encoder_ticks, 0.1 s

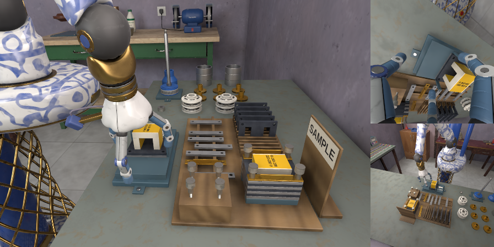R joints 53 40 23 118 -7 31 -114, 396 -167 68, 1 22 -98, 7 97 22, 116, tips 0 -66 147, 57 33 147, -57 33 147. Torso joints 577. Base. Camera 541 -579 355, -9 88 -47, 100 8 -3
2648,2504,2305,3392,1973,2400,747,116,0,-66,147,57,33,147,-57,33,147,577,0,0,2048

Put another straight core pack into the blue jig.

2630,2431,2292,3426,2023,2398,846,121,0,-69,147,60,34,147,-59,34,147,577,0,0,2048
